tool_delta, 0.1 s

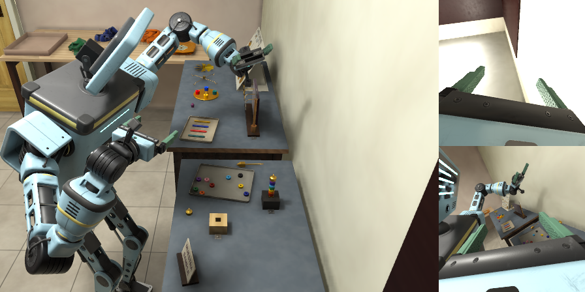R -168 552 898, 41 7 91, 90 14 -42, 110. L 128 469 1268, 15 -57 -81, 92 -21 32, 110. Base. Camera 1014, 1 56 83, 100 -1 0

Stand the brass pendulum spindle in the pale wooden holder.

R500500500 L485496483504500504500 B500500500
